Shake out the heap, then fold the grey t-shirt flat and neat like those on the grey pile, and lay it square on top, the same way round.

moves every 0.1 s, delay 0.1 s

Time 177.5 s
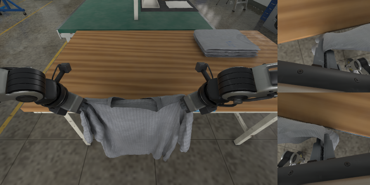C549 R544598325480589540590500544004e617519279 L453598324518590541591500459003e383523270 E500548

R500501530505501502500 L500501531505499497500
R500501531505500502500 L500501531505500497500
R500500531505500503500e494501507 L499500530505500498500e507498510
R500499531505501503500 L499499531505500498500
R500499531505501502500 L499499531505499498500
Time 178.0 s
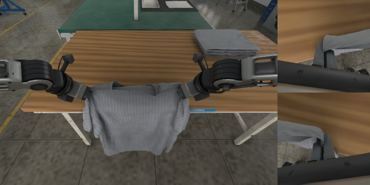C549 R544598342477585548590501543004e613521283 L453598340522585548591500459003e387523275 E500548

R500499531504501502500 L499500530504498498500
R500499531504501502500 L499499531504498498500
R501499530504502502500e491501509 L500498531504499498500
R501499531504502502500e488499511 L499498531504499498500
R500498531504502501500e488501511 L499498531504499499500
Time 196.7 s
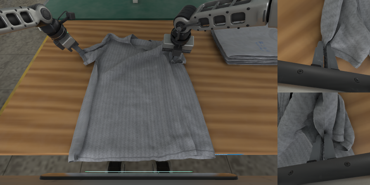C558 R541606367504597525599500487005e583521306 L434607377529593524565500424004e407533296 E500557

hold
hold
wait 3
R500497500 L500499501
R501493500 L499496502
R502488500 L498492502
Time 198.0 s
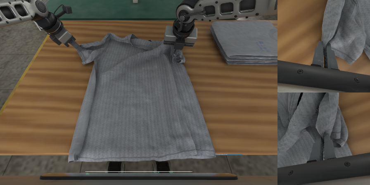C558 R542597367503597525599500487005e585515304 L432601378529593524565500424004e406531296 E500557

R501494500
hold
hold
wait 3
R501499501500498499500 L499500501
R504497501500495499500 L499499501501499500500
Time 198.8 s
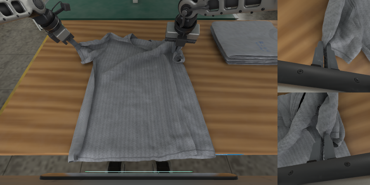C558 R542595367503597525599500487005e585514304 L432600379529593524565500424004e406530296 E500557

R507494501501492498500 L499498501501498499500
R509493501502490498500 L498498502502498499500
R510494501502489497500 L498499502502498499500
R511495502501489497500 L498499502501497499500
R510496502501489497500 L497499503501497498500
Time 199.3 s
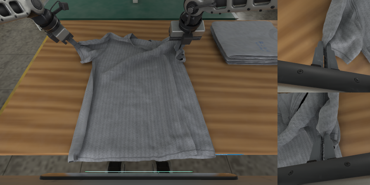C558 R546592368503596528600495504005e590513302 L431599379529592528568501426004e405530295 E500557

R510496503501490497500 L497499503501497498500
R511497503501490497500 L497499502501498499500
R512497503501489498500 L497499502502498499500
R512498503501489498500 L497499502502497499500
R511498504502489497500 L497500502501497499500
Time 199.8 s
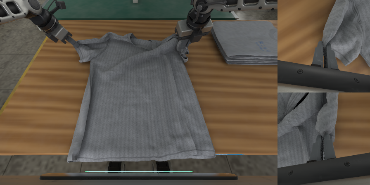C558 R552590369502595530597491524005e594513300 L430599381530590531571500430004e404531294 E500557

R511498504502489497500 L497500503501498499500
R511499504501489497500 L497500503501498499500
R512499504501489497500 L497499503501497499500
R512500504501489497500 L497499503502497499500
R512500505502490497500 L497500502502498499500
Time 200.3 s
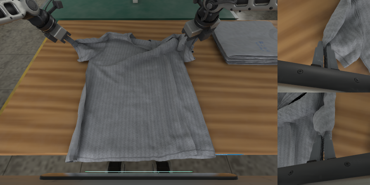C558 R558590371501594533590485541005e597513298 L428598382530589534574500433004e403531294 E500557

R513501505503490496500 L497500502502498498500
R513502506503490495500 L496500503501498498500
R513503508503491495500 L496500503501498499500
R514504510504491495500 L497501503502498499500
R515505510504491495500 L497501503502498498500
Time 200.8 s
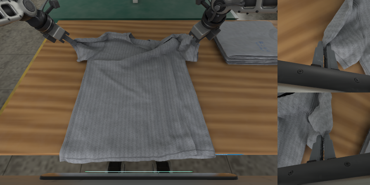C558 R565591375502592538579475557005e600515296 L426598384531587538576500436004e402532293 E500557

R514505511503491495500 L496500503502498498500
R514507513503491495500 L496500503502498499500
R514508514504491495500e498504502 L496501503502498499500
R515508514504491494500 L496502504502499499500
R515509514504491494500 L495502504502499498500
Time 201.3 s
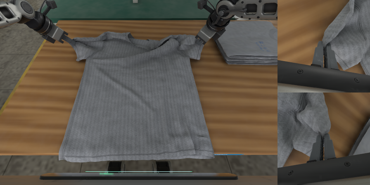C558 R573594382503589545565464567005e600518297 L424599385533585542579500438004e402534293 E500557

R515510514504491495500 L496502503502498498500
R512508512503492496500 L497501502
R508506509502495497500 L498501502501499500500
R504503505
R502501502501499499500 L499500501
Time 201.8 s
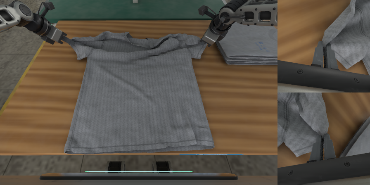C558 R579599388504587549553456573005e599522298 L423600386534583545580500439004e402535292 E500557

hold
hold
hold
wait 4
R501503500 L499503500
R503507500 L498507499
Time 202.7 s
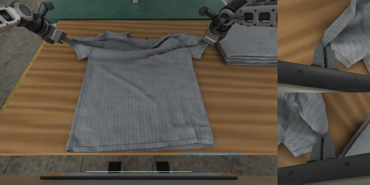C558 R579599388504586550552455573005e599522298 L423600387533583545580501439004e402535292 E500557

R504511500 L497511499
R505513500500500501500 L496512499500499499500
R505512499 L496511499
R505509500 L497508500
L498505500
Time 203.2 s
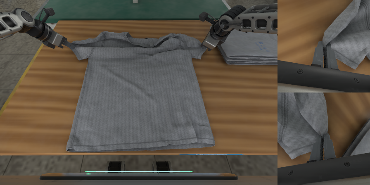C558 R582605388503586550553456573005e599526298 L421605386534583545580500440004e403539292 E500557

hold
hold
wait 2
R500500500499500500519 L500500500500500500522
hold
R500500500500500500500
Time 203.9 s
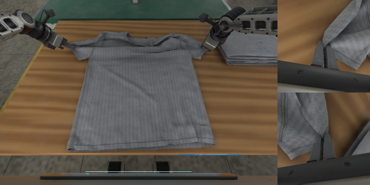C558 R582605388503587549553456573019e599526298 L421606386534583545580500440004e403539292 E500557

hold
hold
hold
hold
hold
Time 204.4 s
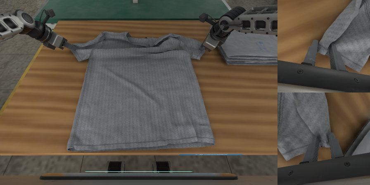C558 R582605388503587550553456573024e599526298 L421606386534583545580500440026e403539292 E500557

R507499494 L492498495
R514497487 L484496490e487493492
R517493480499502501500 L481492483499499501500
R513489476498504502500 L485488479497498502500
R505480475496506504500e521490482 L493480478495495503500
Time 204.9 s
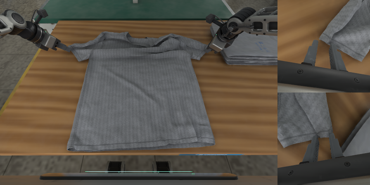C558 R588602380504587548555458572024e607522292 L414603380532584544581500441026e395535287 E500557

R498473476494509506500e518489482 L501474478493493504500
R494468477493510506500 L506469478493491504500
R491468477493511506500 L508469477492491504500
R489474477493511507500 L509474477492491504500
R489482477493511507500 L511481477492491505500
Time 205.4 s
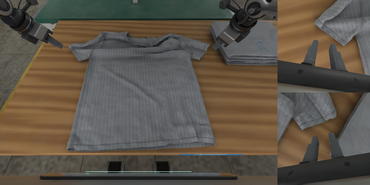C558 R585588369502592539570471565024e613517285 L416589369521590538588499453026e389523281 E500557

R489490475493511505500 L513489475493492504500e497484494
R487496475493512504500 L515494474493493502500
R485499474493512503500 L517498473493493502500
R483499474493512503500 L519498473492494502500
R480499473494512503500 L522498472492494502500
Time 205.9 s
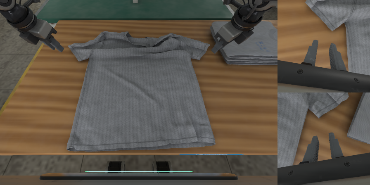C558 R578584354501597526586486549024e616513281 L425584354510596526594500467026e387515277 E500557

R478499473494512503500e498494501 L525498472493494502500
R476500473493512503500e496493503 L527499470493494502500
R474500472493513503500e495494504 L528499470493494502500
R472500471493513503500e495494504 L531500469493493502500
R471500472494512503500 L532500470493494502500
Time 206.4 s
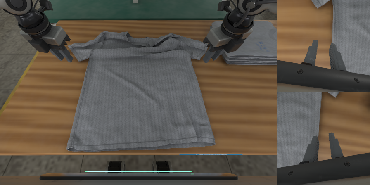C558 R566584340501599515595495531024e615510282 L438583339504599516597500477026e389512278 E500557

R475500478495509503500 L527499475494495501500e510491510
R482500484496507502500 L520500482496496501500
R490500491 L511500490498498500500
R497500497499501501500
hold
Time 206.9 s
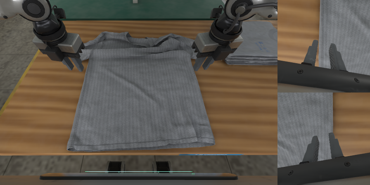C558 R556584331499600508598500519024e612509284 L449584329501600509599500484026e393509282 E500557

hold
R497502496499501500540 L505502495498499500540
R492503491498502500540 L510504489497498500540
R488506486496503499540 L515506482496497501540
R486509482495503499526 L518508478495496501534
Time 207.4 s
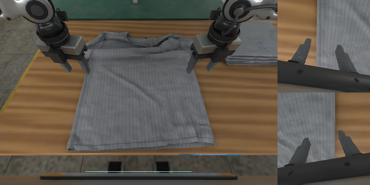C558 R554585329498600506599500516064e612509285 L452585326501600506599500486066e394509283 E500557

R486511481495504500500 L519511478495496500500
R488513482495504500500 L518513479495496500500
R489514483494504499500 L516514479494496500500
R490515484494504499500 L513515481494496500500e511504510
R492516485495504500500 L511516482495496500500e510504509
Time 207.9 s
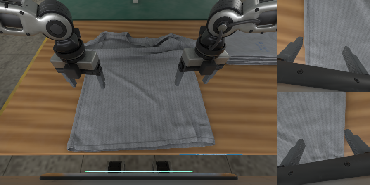C558 R547592318500600495600500509090e607511290 L462592314500600495600500494090e400511290 E500557

R494517485495504500500 L509517483495496500500
R495518486495504500500 L506518485494496500500
R496518487495504500500 L504519486495496500500
R499520489496502500500 L502520488497497501500
R500521490498501500500 L501521489498499501500
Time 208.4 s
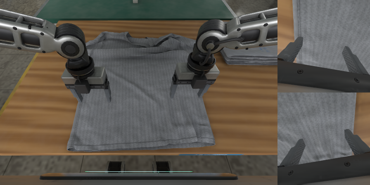C558 R545601311500599487600500502090e605515293 L465601306500599487600500501090e402515293 E500557

R500519493 L501518492
R500514495 L500514495
R500508497 L499508498
hold
L500501500
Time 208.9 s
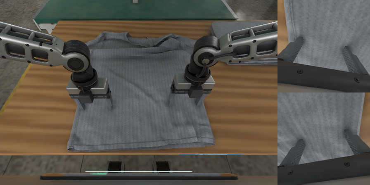C558 R545608309500599487600500502090e604519294 L465608304500599486600500501090e404520294 E500557

hold
R500501499
R500501496 L500501497
R500501493e499497500 L500501494
R500501488 L499501490e499497499
R500501485 L499501487
R501501483 L500500486
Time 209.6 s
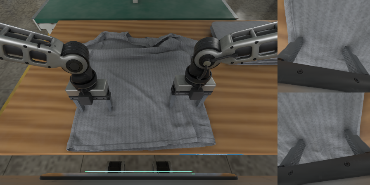C558 R545608305500599487600500502090e605518293 L465607301500599486600500501090e403519294 E500557

R501501483 L500501486
R501501483 L499501486
R501501483 L499501486
R501501482 L500501486
R501501482e504507496 L500501486500499500500
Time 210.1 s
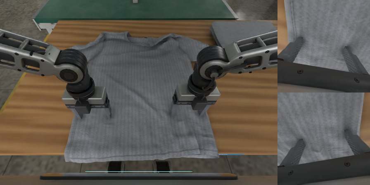C558 R545608297500599487600500502090e607518291 L465607294500599486600500501090e402519293 E500557

R501501483e506509495 L499501486
R501501483499500500500e506509495 L499501485
R501501483 L500501486
R500501483 L500501486
R500501486 L500501489
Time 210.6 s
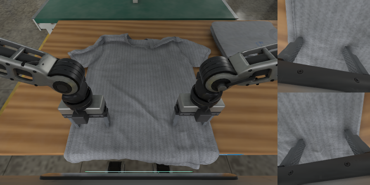C558 R545608288500599486600500502090e610522289 L465608287500599486600500502090e401520292 E500557

R501501489 L499501492
L499501495
hold
hold
hold
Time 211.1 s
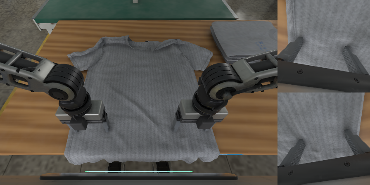C558 R546608285500599486600500502090e610522289 L465608284500599486600500502090e400520292 E500557

hold
hold
hold
hold
hold
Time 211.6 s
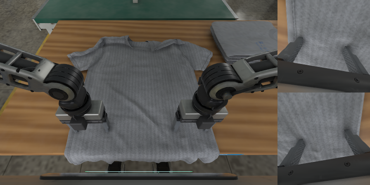C558 R545608285500599486600500502090e610522289 L465608284500599486600500502090e400520292 E500557

hold
hold
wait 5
R500492504500500500505 L501493504500500500505
R499483509501500500500 L501483510501500500500
R498475517503501500500 L502474519503500500500
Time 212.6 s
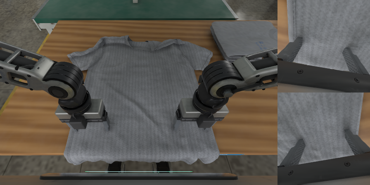C558 R545604287500599487600500502095e611520288 L465604285500599487600500502095e400518291 E500557

R497471524504501500500 L503471525505501500500e501479497
R497473531507500499500 L504474531507501500500e502481498
R496479535510500500500 L505479535509500500500e505485500
R495483539511500500500 L505483539511500500500e505488501
R494484543511500500500 L506484542512500500500e505490502
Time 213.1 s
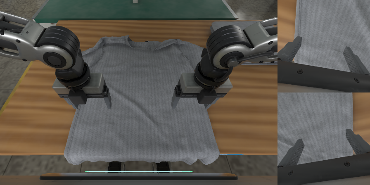C558 R543592303500600501600500501095e610513288 L467592302500600501600500501095e401509290 E500557

R493485545511500500500 L506486545512500500500e508492504
R494487547512500500500 L506487547512500500500e509493505
R494489547512500500500 L506488547512500500500e511495506
R493491547512500500500 L505490547511500500500e510497506
R493493545512500500500 L505493545511500500500e510499507
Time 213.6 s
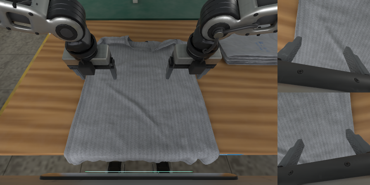C558 R540585328500598522600500501095e604509292 L470585327500598522600500501095e406506293 E500557

R494495543512500500500 L505495543512500500500e510500507
R495497541513500500500 L505497541514500500500
R495499539514500500500 L505499539515500500500
R495500537515499500500e491504507 L504500537515500500500
R495501536516500501500e490504507 L504501536515500500500
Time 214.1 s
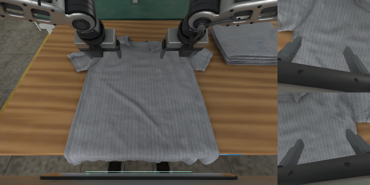C558 R537583350500589545600499501095e598511297 L472583349500589545600500501095e411508297 E500557

R495503534516500501500 L504502534516500500500
R496504532516500500500 L504504532516500500500
R497504526513500500500 L503504526513500500500e508508506
R497504518509500500500 L502503518509500500500
R498502509505500500500 L501501509505500500500
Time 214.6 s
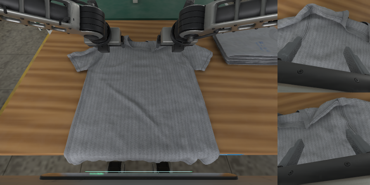C558 R534585365500576565600500501095e594515300 L474585364499575566600500501095e416512300 E500557

hold
hold
hold
R501502500 L500503500
R500508500e500507500 L500509500e500508500
R500517500e500515500 L500517500e500517500
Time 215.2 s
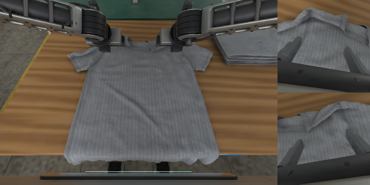C558 R534586366500575566600500501095e594517300 L474586365499575567600500501095e416514301 E500557

R500524500e500522500 L500523500e500522500
R500526500e500524500 L500526501e500524501
R500522500e500521500 L500522500e500521500
R500519500e500520500 L500519500e499520500
R500516500e501517499 L500516500e499517499
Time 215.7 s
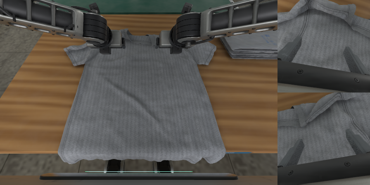C558 R534587366500575566600500501095e594517300 L474587365499575567600500501095e416515301 E500557

R500510500e501512499 L500509500e499511499
L500503500
hold
hold
hold
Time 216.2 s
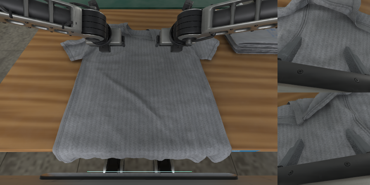C558 R534586366500575566600500501095e594516300 L474585365499575567600500501095e416513301 E500557

R500503503501500500500 L501502503501500500500
R500505507502500500500 L502505507502500500500
R500508512502500500500 L503508512502500500500
R501509516503499500500 L504509516503500500500
R500508518504499501500 L504507518504500500500
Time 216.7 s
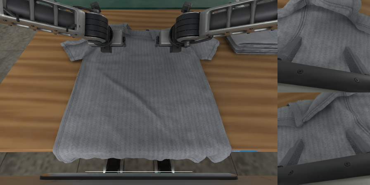C558 R534588370500573568600500501095e592519301 L475588369499573568600500501095e418516302 E500557

R500506518504500501500 L502505518504500500500
R500502518503500500500 L501503518
R501501518 L500501518501500500500e508502503
R501500519e491499504 L499500518e509500503
R501500519e489499505 L499500518
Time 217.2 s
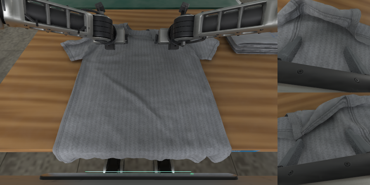C558 R534590379499570572600500502095e589521303 L476589379499570572600500501095e423518304 E500557

R501499519 L498500519
R501501518 L499500519
R502500519 L498500519
R501500520 L498500519
R502500520 L498500519
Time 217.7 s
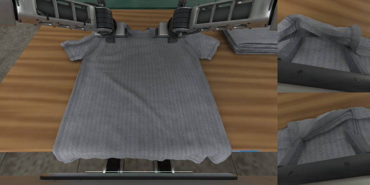C558 R535590390499570572600500502095e583523305 L475590389499570572600500501095e427521306 E500557

R502501519 L498500519
R502500519 L498500519
R501500518 L498500519
R502500518 L497500519
R502500518 L497500518
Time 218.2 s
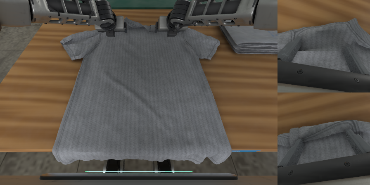C558 R536590400499570572600500502095e577526307 L474590399499570572600500501095e433525308 E500557

R502500515 L497500514
R501500511 L498500511e508502500
Re494499501
R501500502
hold
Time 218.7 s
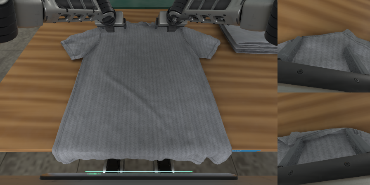C558 R536590406499570572600500502095e573527308 L472590405499570572600500501095e437526308 E500557

hold
L500500500
hold
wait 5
R498498497 L500498498
R496496494 L501497495
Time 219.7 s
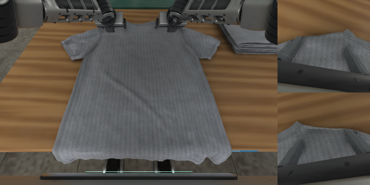C558 R537590406499570572600500502095e573527308 L472590405499570572600500501095e437526308 E500557

R496497493 L501497494
R496500493 L501500494
R496504494 L502504495
R496506495 L502506496
R498505496 L501505497
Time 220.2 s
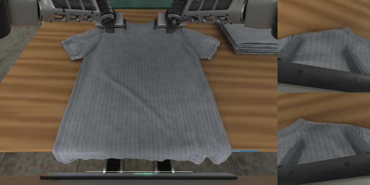C558 R534590402499570572600500502095e574526308 L473589402499570572600500501095e435525308 E500557

hold
hold
hold
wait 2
R500502503 L500501503
R500502506 L500501506
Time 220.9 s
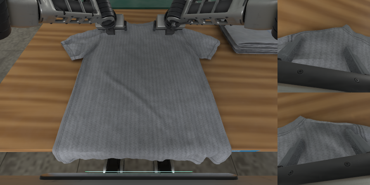C558 R534590402499569572600500502095e575526308 L473590401499569572600500501095e434525308 E500557

R500502509 L500501509
R500502511 L500501511
R500503513 L499502513
R500503513 L500502513
R500503513 L500502513
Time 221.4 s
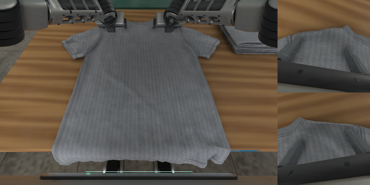C558 R534590408499569572600500502095e569529309 L473590407499570572600500501095e440529309 E500557

R500503513 L500502512
R500503511 L499502510
R500503508 L500502507
R500503504500501501500 L500502504
L500502502
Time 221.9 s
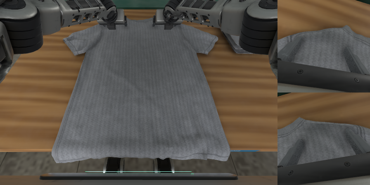C558 R534590412499569572600500501095e563532309 L473590412499570572600500501095e445532309 E500557

hold
hold
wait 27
R500493499499499500490 L500492499500500500490
R500482497499499500490 L500481497500500500490
R500471495500500500490 L500470493499501500490
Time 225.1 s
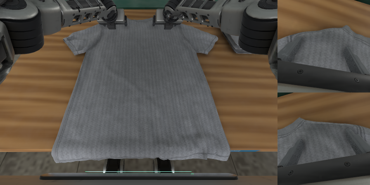C558 R534588411499570572600500502085e565530309 L473588411499570572600500501085e443529309 E500557

R500469492500500500465 L501467488497502501465
R498476492500499500500 L505471482493503501500e488472499
R495484493 L511478476488505501500
R491488493500499500500 L516481470486506502500
R488489492500499500500 L519482464485506502500
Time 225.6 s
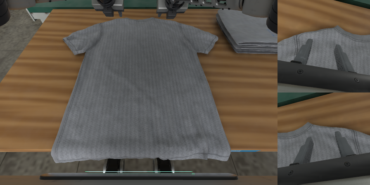C558 R533575408498570572600500502050e571521308 L476573402502578562600501495050e437516308 E500557

R486491492500499500500 L522484460485506502500
R486492493500499500500e496490500 L524487457485507502500e500482497
R484494494500498500500 L524489454485507502500e501483497
R485495494 L522490453485506502500e501486497
R486497495499499500500 L518493453485506502500e499490497
